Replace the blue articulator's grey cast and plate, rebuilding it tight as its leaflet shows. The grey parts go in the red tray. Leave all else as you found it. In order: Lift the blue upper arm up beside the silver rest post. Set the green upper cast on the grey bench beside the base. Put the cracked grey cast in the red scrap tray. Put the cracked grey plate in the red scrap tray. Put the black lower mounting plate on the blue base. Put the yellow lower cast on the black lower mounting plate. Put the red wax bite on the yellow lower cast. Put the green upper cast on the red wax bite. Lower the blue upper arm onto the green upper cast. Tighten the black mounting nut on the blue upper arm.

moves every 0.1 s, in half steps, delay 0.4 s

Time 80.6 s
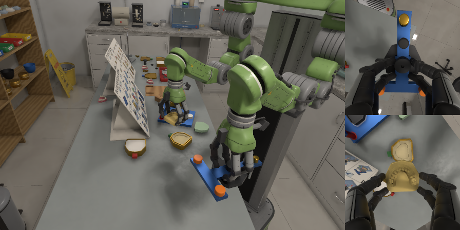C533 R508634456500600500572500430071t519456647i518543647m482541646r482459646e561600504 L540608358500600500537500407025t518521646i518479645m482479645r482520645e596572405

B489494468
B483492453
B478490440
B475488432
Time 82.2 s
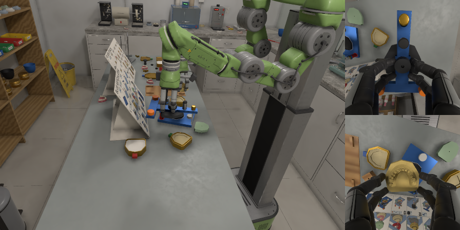C533 R518634536500600500532500405071t519456647i518543647m482541646r482459646e587600554 L503608433500600500491499400025t518521646i518479645m482479645r482520645e573572450

hold
hold
hold
hold
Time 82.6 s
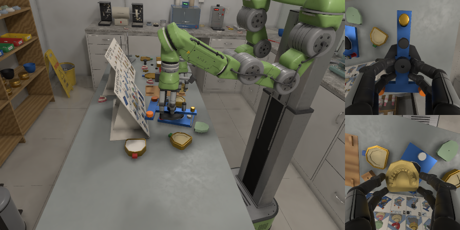C533 R517634534500600501533501405071t519456647i518543647m482541646r482459646e587600554 L502608432500600500491500400025t518521646i518479645m482479645r482520645e573572449

R499500496500504500500
R499500493500510500500
R498502486500520500500
R495504480500528500500
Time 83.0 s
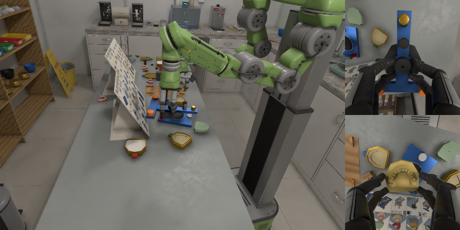C533 R518634535500600500532500405071t519456647i518543647m482541646r482459646e587600554 L502608432500600500491500400025t518521646i518479645m482479645r482520645e573572449

R491508475500534500500
R490510474499538501500
R489514472499540501500
R490518471499538501500e482514489
